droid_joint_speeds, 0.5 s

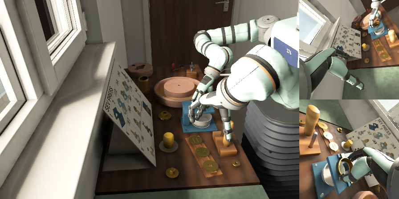R joints 85 35 -68 117 75 -95 96, 450 47 112, 0 0 -100, 84 54 0, 53, tips 12 7 104, 18 73 105, 4 74 105. L joints 68 84 -24 67 151 -116 -9, 531 455 306, 0 0 -100, -58 82 0, 81, tips 13 10 103, 18 -89 104, 3 -90 105. Torso joints 184. Base. Camera 668 903 661, 0 -86 -52, -100 3 -5

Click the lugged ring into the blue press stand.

[-0.01, 0.00, 0.00, 0.01, -0.01, 0.00, 0.00, 0.23, -0.001, -0.038, 0.002, 0.000, 0.028, 0.001, -0.001, 0.018, 0.001, 0.00, 0.00, 0.00, 0.00, 0.00, 0.00, 0.00, 0.00, 0.000, 0.000, 0.000, 0.000, 0.000, 0.000, 0.000, 0.000, 0.000, 0.000, 0.000, 0.000, 0.000]
